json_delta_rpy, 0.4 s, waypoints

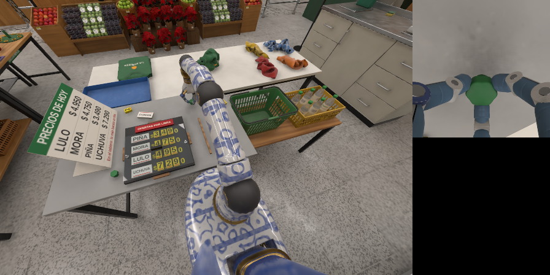R 700 11 45, 1 -1 -100, 94 33 1, 25, tips 0 -20 146, 18 10 146, -18 11 147. Base. Camera 8 130 669, 52 -17 -84, -30 -95 0

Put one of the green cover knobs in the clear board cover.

{"arm": {"position": {"x": -63.2, "y": 23.2, "z": 22.9}, "rotation": {"roll": -0.4, "pitch": 0.8, "yaw": 27.7}, "grip": 0.07, "thumb": {"thumb_x": 0.0, "thumb_y": 9.0, "thumb_z": -3.0}, "index": {"index_x": -10.0, "index_y": -4.0, "index_z": -4.0}, "middle": {"middle_x": 11.0, "middle_y": -8.0, "middle_z": -5.0}}, "base": {"forward": 0.0, "left": -0.2, "turn_left": 0.0}}
